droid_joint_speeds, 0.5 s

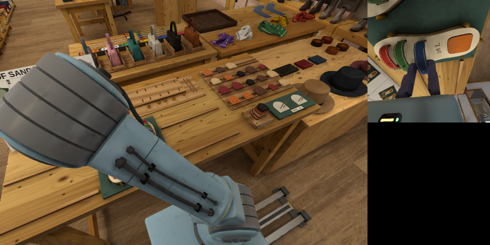R joints -65 32 -42 115 -136 -51 108, 430 250 84, 0 1 -100, -100 0 0, 25. Torso joints 515. Base. Camera 9 151 626, 58 -28 -77, -43 -90 0

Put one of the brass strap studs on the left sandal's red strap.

[-0.04, -0.04, -0.04, 0.00, -0.03, -0.05, 0.05, 0.59, 0.000, 0.000, 0.000, 0.000]
